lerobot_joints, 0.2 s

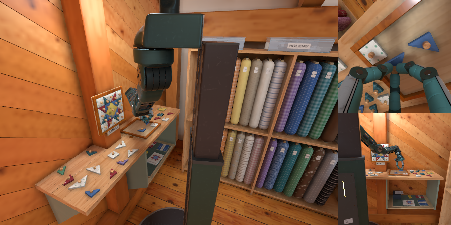R joints 62 43 55 -46 -104 -74, 245 -505 68, -6 -16 -98, 99 11 -8, 8, tips 0 -13 152, 10 6 151, -11 6 152. Torso joints 682. Base. Camera -25 555 635, 8 -90 -42, -100 -10 1
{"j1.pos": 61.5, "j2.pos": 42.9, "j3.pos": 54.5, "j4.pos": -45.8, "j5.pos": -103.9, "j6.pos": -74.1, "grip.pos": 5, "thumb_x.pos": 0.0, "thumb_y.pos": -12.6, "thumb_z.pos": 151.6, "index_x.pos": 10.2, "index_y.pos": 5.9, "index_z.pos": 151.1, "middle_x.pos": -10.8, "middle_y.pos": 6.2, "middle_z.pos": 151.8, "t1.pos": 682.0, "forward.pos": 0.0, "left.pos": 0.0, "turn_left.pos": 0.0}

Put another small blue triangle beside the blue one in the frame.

{"j1.pos": 61.5, "j2.pos": 42.7, "j3.pos": 53.1, "j4.pos": -45.5, "j5.pos": -102.8, "j6.pos": -72.9, "grip.pos": 0, "thumb_x.pos": 0.0, "thumb_y.pos": 0.4, "thumb_z.pos": 144.6, "index_x.pos": -4.3, "index_y.pos": -2.5, "index_z.pos": 142.4, "middle_x.pos": 4.6, "middle_y.pos": -2.6, "middle_z.pos": 141.8, "t1.pos": 682.0, "forward.pos": -0.2, "left.pos": 0.0, "turn_left.pos": 0.0}
